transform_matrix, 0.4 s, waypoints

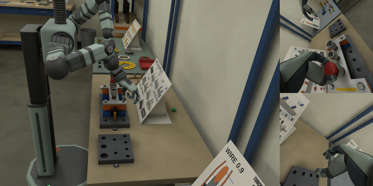R 408 -430 250, 0 0 -100, 90 -43 0, 40, tips 13 13 105, 20 66 106, 6 65 105, -9 34 55. L 355 -72 195, -6 9 -99, -49 87 11, 35, tips 13 -14 104, 20 -62 105, 6 -62 105, -8 -36 47. Base. Camera 253 -1406 808, 18 87 -46, 98 -16 8
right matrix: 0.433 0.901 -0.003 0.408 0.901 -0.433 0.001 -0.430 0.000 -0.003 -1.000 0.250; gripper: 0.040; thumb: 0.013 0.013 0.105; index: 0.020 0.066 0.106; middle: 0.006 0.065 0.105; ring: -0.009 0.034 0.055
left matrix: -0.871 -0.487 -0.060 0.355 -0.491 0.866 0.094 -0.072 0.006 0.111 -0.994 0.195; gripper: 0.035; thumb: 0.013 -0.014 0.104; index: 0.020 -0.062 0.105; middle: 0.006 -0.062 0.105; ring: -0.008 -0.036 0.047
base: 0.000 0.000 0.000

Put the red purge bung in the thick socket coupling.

right matrix: 0.433 0.901 -0.003 0.408 0.901 -0.433 0.001 -0.430 -0.001 -0.003 -1.000 0.250
left matrix: -0.872 -0.486 -0.059 0.354 -0.490 0.867 0.094 -0.072 0.006 0.111 -0.994 0.187; gripper: 0.020; thumb: 0.014 -0.026 0.102; index: 0.019 -0.056 0.104; middle: 0.006 -0.056 0.103; ring: -0.008 -0.035 0.048
